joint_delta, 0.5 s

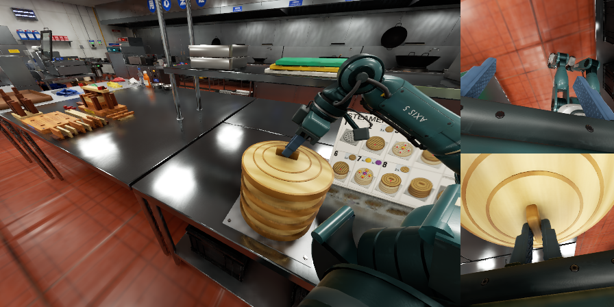R joints 122 100 -89 128 -74 94 3, 326 -370 1051, 35 21 -91, -49 87 1, 14. L joints -4 136 19 85 136 -103 10, 372 403 1208, 0 0 -100, 0 -100 0, 110. Torso joints 337. Base. Head -32 34. Camera 105 -47 1283, 70 -44 -56, -53 -85 0

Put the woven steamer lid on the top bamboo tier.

R494502497501498495498518 B500500500
